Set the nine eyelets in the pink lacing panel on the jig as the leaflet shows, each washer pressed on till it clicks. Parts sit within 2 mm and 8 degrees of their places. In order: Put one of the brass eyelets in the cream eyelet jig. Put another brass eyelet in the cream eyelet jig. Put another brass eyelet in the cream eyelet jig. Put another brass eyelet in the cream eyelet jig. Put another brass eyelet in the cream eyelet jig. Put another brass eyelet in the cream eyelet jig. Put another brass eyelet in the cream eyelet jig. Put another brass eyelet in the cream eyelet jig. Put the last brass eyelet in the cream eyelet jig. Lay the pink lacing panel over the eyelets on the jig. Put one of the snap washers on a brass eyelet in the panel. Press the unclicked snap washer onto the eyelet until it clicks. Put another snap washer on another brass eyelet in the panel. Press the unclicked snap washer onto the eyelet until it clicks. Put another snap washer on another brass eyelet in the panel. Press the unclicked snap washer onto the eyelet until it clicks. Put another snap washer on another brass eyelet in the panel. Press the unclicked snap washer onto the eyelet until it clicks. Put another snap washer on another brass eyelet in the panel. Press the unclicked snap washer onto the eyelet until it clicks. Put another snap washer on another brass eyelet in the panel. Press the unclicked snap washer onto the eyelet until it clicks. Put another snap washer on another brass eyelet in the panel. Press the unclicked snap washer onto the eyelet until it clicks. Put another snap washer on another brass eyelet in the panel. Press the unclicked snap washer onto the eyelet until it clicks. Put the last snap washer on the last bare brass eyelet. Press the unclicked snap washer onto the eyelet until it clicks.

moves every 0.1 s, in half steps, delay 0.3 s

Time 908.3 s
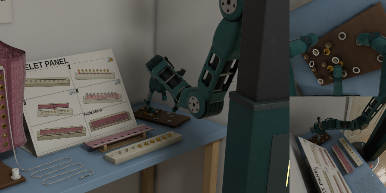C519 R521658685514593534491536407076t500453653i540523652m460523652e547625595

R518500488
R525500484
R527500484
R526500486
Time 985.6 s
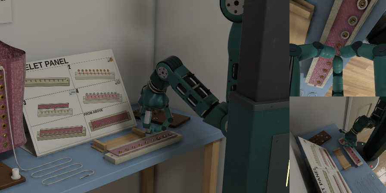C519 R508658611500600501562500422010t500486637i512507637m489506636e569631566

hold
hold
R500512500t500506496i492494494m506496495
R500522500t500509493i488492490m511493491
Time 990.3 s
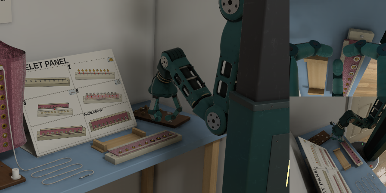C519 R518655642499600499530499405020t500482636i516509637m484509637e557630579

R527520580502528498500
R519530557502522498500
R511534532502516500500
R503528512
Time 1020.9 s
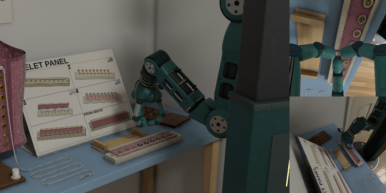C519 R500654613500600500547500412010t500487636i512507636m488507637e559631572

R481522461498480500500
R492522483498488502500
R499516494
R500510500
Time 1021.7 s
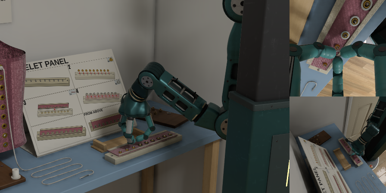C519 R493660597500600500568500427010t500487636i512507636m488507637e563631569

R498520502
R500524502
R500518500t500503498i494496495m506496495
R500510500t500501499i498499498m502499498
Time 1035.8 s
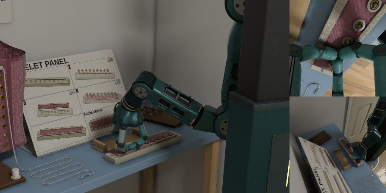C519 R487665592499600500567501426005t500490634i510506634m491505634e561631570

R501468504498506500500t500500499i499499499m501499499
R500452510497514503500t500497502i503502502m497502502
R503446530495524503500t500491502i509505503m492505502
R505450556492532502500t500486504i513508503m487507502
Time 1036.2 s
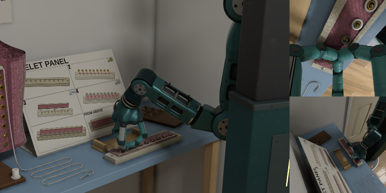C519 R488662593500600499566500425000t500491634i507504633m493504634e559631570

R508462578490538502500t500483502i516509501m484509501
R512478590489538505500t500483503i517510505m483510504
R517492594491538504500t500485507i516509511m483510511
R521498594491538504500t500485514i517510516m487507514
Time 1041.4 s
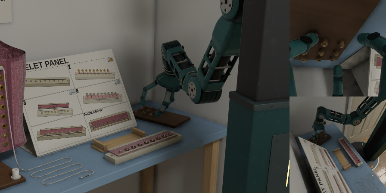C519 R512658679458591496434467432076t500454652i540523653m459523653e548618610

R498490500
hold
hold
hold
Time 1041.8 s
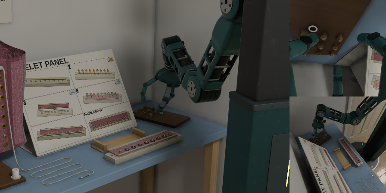C519 R512654679458591496434467432076t500454652i540523653m459523653e548618611

R505500505501502494500t500505496i495497495m505497496
R509498510502504489500t500510490i490494487m510494488
R509498514501504485500t500512486i489494485m510494486
R512500516500504484500t500511488i490494489m510494488
R512502518500506482500t500509494i491495495m509495494
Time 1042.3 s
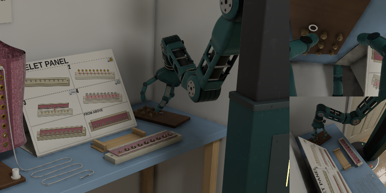C519 R513654680460592497433469433070t500457650i537521650m462522651e547617612

R512502518500506482500t500506497i491495498m509495497
R512504516500506482500t500503499i491495499m509495499
R512508516502504481500t500502499i495497499m505497499
R509514512502504481500t500505500i496498500m504497500
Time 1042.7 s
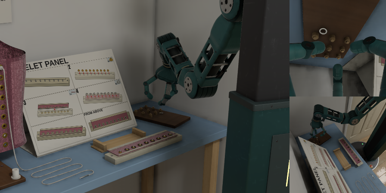C519 R516654683471596498427477435040t500471637i524514637m475514637e544614615

R506516509500506482500t500506500m503498500
R504520507500506482500i498499500
R501522506500506484500t500504500
R500522502500504484500t500500499i498499499m501499499
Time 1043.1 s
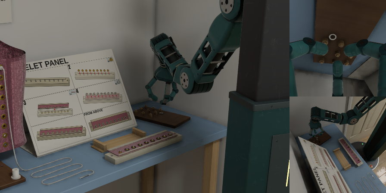C519 R518656686484599499423487438027t500476636i517510636m482510636e541612618

R500518500501504485500t500502499i496497498m504498498
R500514500502504489500t500499500i499500500m501500500
R500512500501502494500t500502500i498499499m503498499
R500508500t500502501i502501501m498501501
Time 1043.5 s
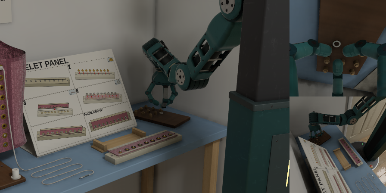C519 R519661687496600500420497441021t500479636i516509636m484509636e537609619

R500506500
hold
R500502500
hold
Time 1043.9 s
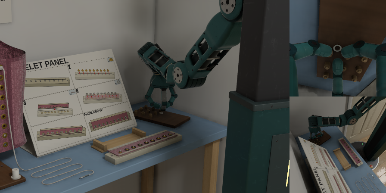C519 R519663687500600500419500442018t500481636i514508636m486508636e536609619

hold
R500510500
R500518500
R500522500
R500518500
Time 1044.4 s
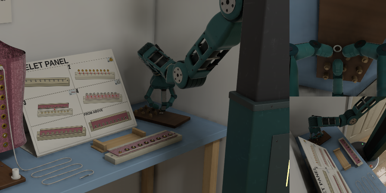C519 R519663687500600500419500442019t500482637i515509636m484509636e536609619

hold
hold
R500500500
Rt500505500i496498500m504498500
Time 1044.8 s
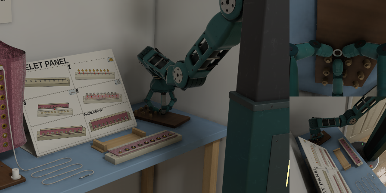C519 R519667687500600500419500442019t500482637i515509636m484509636e536609619

hold
Rt500505500i496498500m504498500
Rt500505500i496498500m504498500
Rt500504500i496498500m504498500
Rt500501499i498499499m502499499
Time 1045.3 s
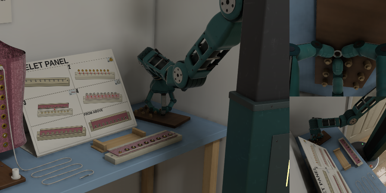C519 R519668687500600500419500442012t500486637i513507636m487507636e536609619

Rt500502497i495497496m505497496
Rt500505495i492496493m508496493
R500492500
R500472500
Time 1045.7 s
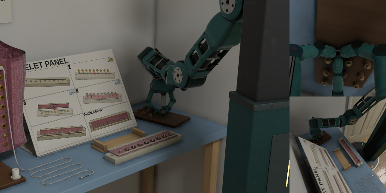C519 R519667687500600500419500442010t500487637i512507637m488507637e536609619

R496452491500490500500
R489438470500474500500
R481444445500464500500
R472460424500460500500
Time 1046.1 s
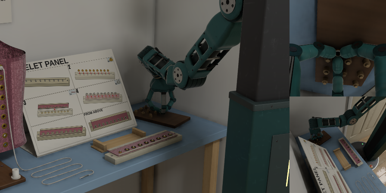C519 R519664687500600500419500441010t500487637i512507637m488507637e536609619

R468482413500460498500
R465494410498460498500
R467500411498460500500
R467500411498460500500
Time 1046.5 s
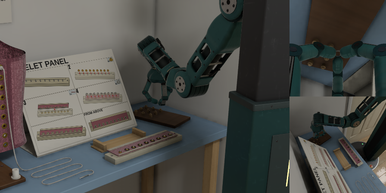C519 R514654675500600501436500423010t500487637i512507637m488507637e538617607

R467500409498460500500
R467500409498460500500
R467502409500460500500
R467502411500460500500
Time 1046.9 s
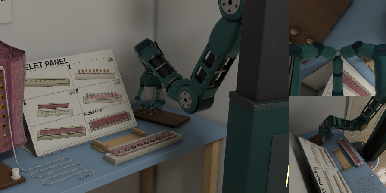C519 R508653657500600500461500408010t500487637i512507637m488507637e541624594

R467500411498460500500
R467500411498460500500
R465500410498460500500
R465500410498460500500
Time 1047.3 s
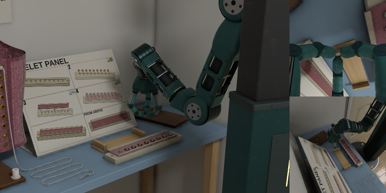C519 R501654638500600501488501401010t500487637i512507637m488507637e545627583

R467500411498462500500
R467500411498462500500
R467502411498460500500
R465502411498460500500
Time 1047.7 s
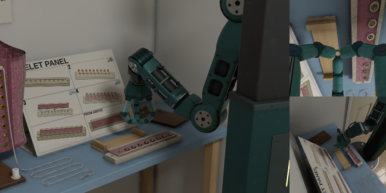C519 R494653619500600501517501401010t500487637i512507637m488507637e549629576

R468504413498460500500
R468510415498462500500
R474518430498468500500
R484524456498478500500
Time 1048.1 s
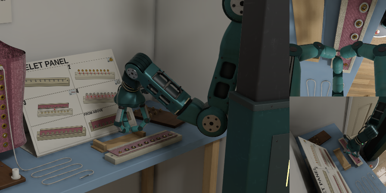C519 R487654601500600501544500410010t500487637i512507637m488507637e550630572

R493522479498486500500
R496516493
R500508500
R500504502
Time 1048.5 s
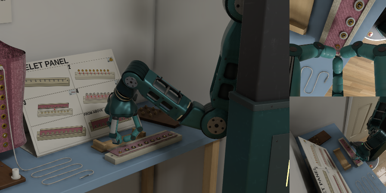C519 R483658588501600500561500421010t500487637i512507637m488507637e552630570

hold
hold
R500512500t500508494i487493489m514493489
R498524498t500513490i481489482m519489482
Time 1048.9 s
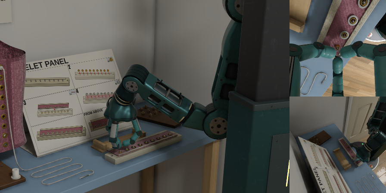C519 R482659588500600500563500422010t500487637i512507637m488507637e553630570

R500526498t500514489i480489481m520489481
R500518500t500511492i484491486m516491486
R500510500t500504497i494497496m506497496
Rt500499500i501500500m499500500
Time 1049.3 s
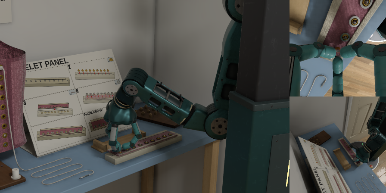C519 R482663588501600500563499422010t500487637i512507637m488507637e554630570

R500500500t500498500i501501500m499501500
Rt500497500i502501500m498501500
hold
hold
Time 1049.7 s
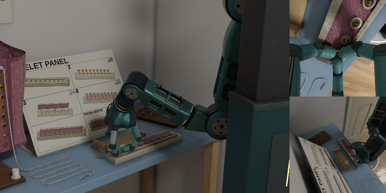C519 R482664588500600500563500422011t500487637i512507637m488507637e555630570

R500494500
R500490500t500504500i497498500m503498500
Rt500503499i497498498m503498498
Rt500507496i491495494m509495494
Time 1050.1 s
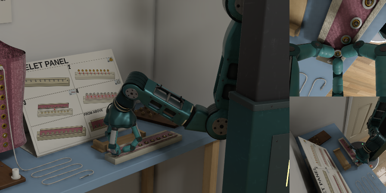C519 R482664588500600500563500422015t500484637i514508637m486508637e555630570

Rt500501499i498499499m502499499
Rt500504498i495497497m506497497
R500504500t500498502i503501503m498501503
R500508500t500499502
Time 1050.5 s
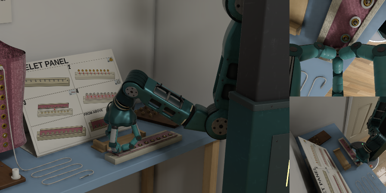C519 R482663588500600500563500422002t500490634i508505634m492505634e554630570

R500520500
R500530500
R502528500500500500500t500499501
hold
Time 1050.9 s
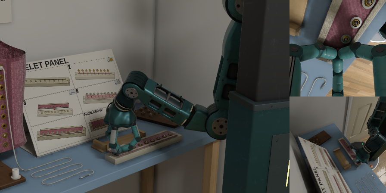C519 R482664588500600500563500422005t500489636i510506636m491505636e555630570

Rt500499501i500500501m500500501
Rt500502500i496498499m504498499
R502520500t500504498i493496496m507496496
R502510500t500505498m508496496
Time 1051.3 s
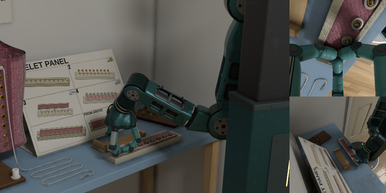C519 R482665588499600500563501422006t500489634i510506634m491505634e555630570

R502498500t500502500i495497498m505497498
R502486500t500500501i497499500m502499500
R502476500
R502460502t500498501i502501501m498501501
R503446505t500495502i506503502m495503502
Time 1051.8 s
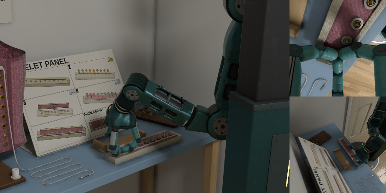C519 R482665588500600500563500422003t500490634i509505634m492505634e555630570

R510430516t500489502i511506502m490506502
R521420530t500484502i514508502m486508502
R538432551t500486502m487507501
R552454568i507504501
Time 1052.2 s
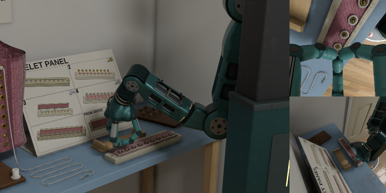C519 R483656588500600500563500422008t500487635i511507635m490506635e551630570

R559478577t500497500
R556492573t500499499
R545500562
R533500546
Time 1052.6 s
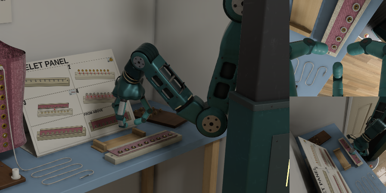C519 R491643600499600500563500422038t500472638i523514637m476514636e551630573

R521500530
R512500518
hold
hold
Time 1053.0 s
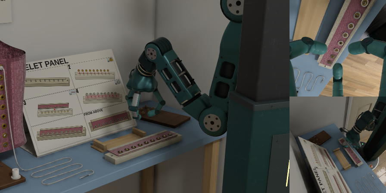C519 R500643611500600499563500422040t500472637i524514637m476514636e554630575

hold
hold
hold
hold
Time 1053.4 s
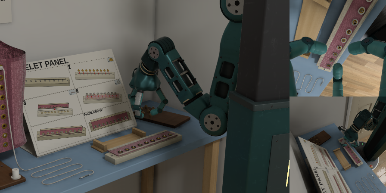C519 R501643613500600500563500422040t500472637i524514637m476514636e554630575

hold
hold
hold
hold
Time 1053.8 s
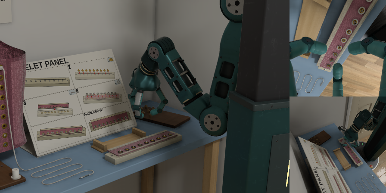C519 R501643613500600500563500422040t500472637i524514637m476514636e554630575

hold
hold
hold
hold
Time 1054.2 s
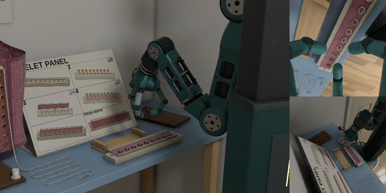C519 R501643613500600500563500422040t500472637i524514637m476514636e554630575

done
